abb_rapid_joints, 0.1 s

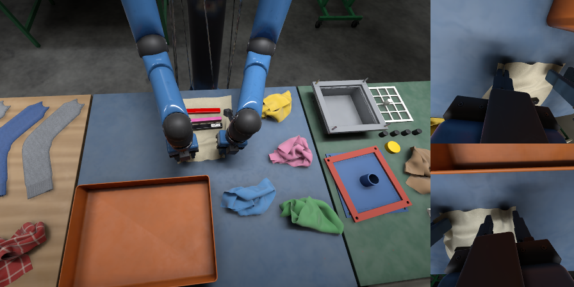R joints -20 16 85 0 -101 5, 507 -63 30, 0 0 -100, 25 -97 0, 45. L joints -13 8 93 13 -96 19, 478 75 18, 2 -23 -97, 7 -97 23, 2. Torso joints 706. Base. Camera 738 10 704, -39 5 -92, 0 100 6
T_ROB_R: MoveAbsJ [-19.8,15.6,85.2,-0.1,-100.6,5.2], vmax, fine, tool0;
T_ROB_R: g_MoveTo 44.9;
T_ROB_L: MoveAbsJ [-12.9,7.6,92.7,12.5,-96.2,18.9], vmax, fine, tool0;
T_ROB_L: g_MoveTo 2.2;
Set_torso [705.6];
Set_base [0.0,0.0,0.0];

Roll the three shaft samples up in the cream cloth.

T_ROB_R: MoveAbsJ [-19.7,15.1,90.4,-0.1,-105.3,2.6], vmax, fine, tool0;
T_ROB_L: MoveAbsJ [-12.9,7.6,92.7,12.6,-96.2,18.9], vmax, fine, tool0;
T_ROB_L: g_MoveTo 0.0;
Set_base [0.2,0.0,0.0];
